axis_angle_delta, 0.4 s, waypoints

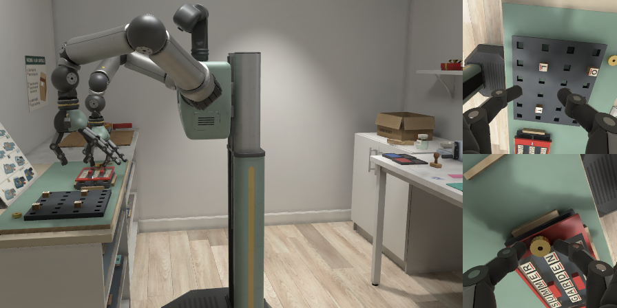R 450 -112 74, 0 0 -100, -92 40 0, 33, tips 0 -26 145, 23 102 129, 0 25 147, -23 100 132. L 458 350 180, -6 1 -100, 100 1 -6, 43, tips 0 31 145, 23 -103 129, 0 -30 146, -23 -102 129. Base. Camera 216 1772 454, -15 -97 -19, -99 16 0

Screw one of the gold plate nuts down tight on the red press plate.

right position: 0.0 0.0 0.0; rotation: 0.00 0.00 1.00 50.2; gripper: 3.3; thumb: 0.0 0.0 0.0; index: 0.0 0.0 0.0; middle: 0.0 0.1 0.0; ring: 0.0 0.3 -0.3
left position: 0.0 0.0 0.0; rotation: 1.00 -0.02 0.01 0.1; gripper: 4.4; thumb: 0.0 0.0 0.0; index: 0.0 0.0 0.0; middle: 0.0 0.0 0.0; ring: 0.0 0.0 0.0
base: 0.0 0.0 0.0
